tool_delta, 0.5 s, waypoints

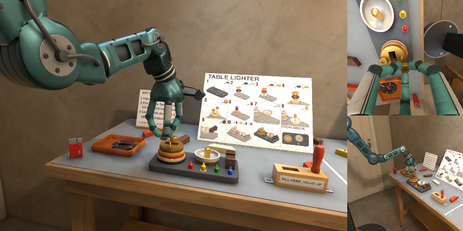R -19 192 574, -5 100 -4, -79 -6 -61, 17, tips 0 -16 152, 14 8 151, -15 9 151. Base. Camera 300, 1 24 97, 100 -4 0

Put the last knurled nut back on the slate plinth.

R511485513500500502486t500510496i486492492m514493493 B500500500
